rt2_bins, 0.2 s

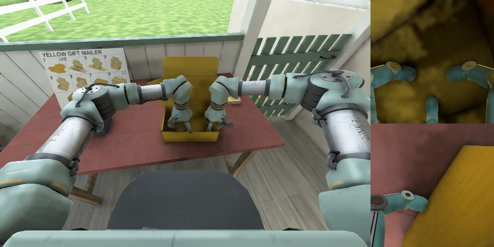R 514 -137 1, 0 0 -100, 0 100 0, 7, tips 0 -15 130, 7 6 129, -8 7 129. L 514 15 3, 0 -3 -100, -1 100 -3, 48, tips 0 31 132, 28 -17 133, -28 -16 133. Base. Head 0 49. Camera 98 3 512, 66 0 -75, 0 -100 0

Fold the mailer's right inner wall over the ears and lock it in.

0 128 128 125 128 128 128 255 128 128 128 128 128 128 127 128 129 128 128 128 128 128 128 165 128 128 128 127 128 128 128 128 128 128 128 128 128 128
